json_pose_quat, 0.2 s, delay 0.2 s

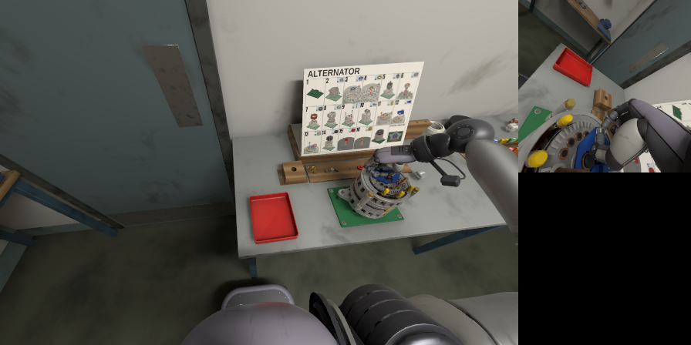R 400 -374 167, 0 -1 -100, 48 88 0, 4, tips 15 26 90, 15 48 91, 6 37 60, -9 34 54. Base. Head -6 54. Camera 123 -10 614, 58 -6 -81, -10 -100 0
{"arm": {"position": [0.400, -0.374, 0.167], "rotation": [0.002, 0.249, 0.968, -0.002], "gripper": 0.004, "thumb": [0.015, 0.026, 0.090], "index": [0.015, 0.048, 0.091], "middle": [0.006, 0.037, 0.060], "ring": [-0.009, 0.034, 0.054]}, "base": [0.000, 0.000, 0.000], "head": [-0.098, 0.949]}

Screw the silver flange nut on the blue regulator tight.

{"arm": {"position": [0.399, -0.375, 0.167], "rotation": [0.000, 0.497, 0.868, -0.002], "gripper": 0.000, "thumb": [0.016, 0.036, 0.086], "index": [0.017, 0.039, 0.087], "middle": [0.006, 0.037, 0.056], "ring": [-0.009, 0.034, 0.051]}}
